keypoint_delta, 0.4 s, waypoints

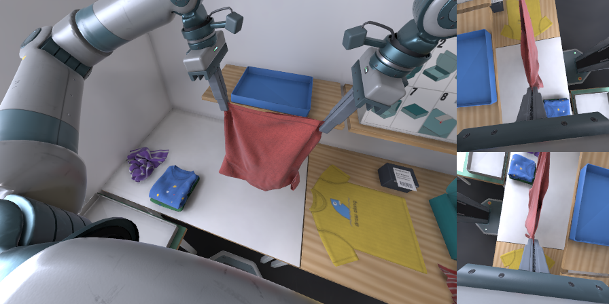R 253 301 317, -14 98 14, 32 -9 94, 3. L -11 302 406, 26 97 0, -31 8 -95, 3. Base. Head 18 52. Camera 1594, 0 79 61, 100 0 0

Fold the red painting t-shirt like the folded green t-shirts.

R500500500500499501497500493 L499500498502499505499500497 B500500500
